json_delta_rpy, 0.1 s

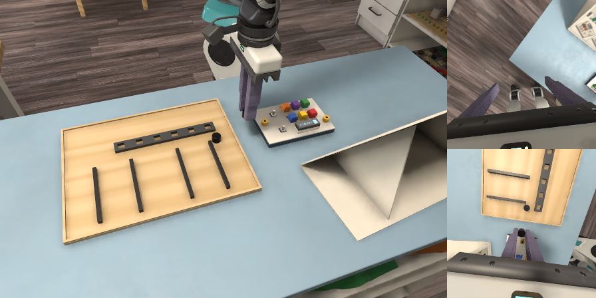R 190 -549 91, 0 0 -100, -68 73 0, 20. L 441 0 234, 0 0 -100, 0 -100 0, 128. Base. Camera 342 -1037 552, -25 60 -76, 91 41 3

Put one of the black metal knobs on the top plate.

{"right": {"position": {"x": 19.4, "y": 12.6, "z": -0.5}, "grip": 0.00}}
